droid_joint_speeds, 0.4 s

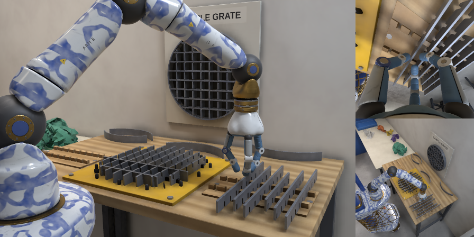R joints 24 39 -17 87 12 56 45, 484 -302 64, 0 0 -100, 2 -100 0, 24, tips 0 -20 147, 17 10 147, -17 10 147. Torso joints 518. Base. Camera -335 -613 354, 84 52 -18, 53 -85 -2

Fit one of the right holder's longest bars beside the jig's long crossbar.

[0.01, 0.02, 0.00, -0.02, 0.00, 0.00, 0.00, 0.84, 0.000, 0.000, 0.000, 0.000, 0.000, 0.000, 0.000, 0.000, 0.000, 0.000, 0.000, 0.000, 0.000]
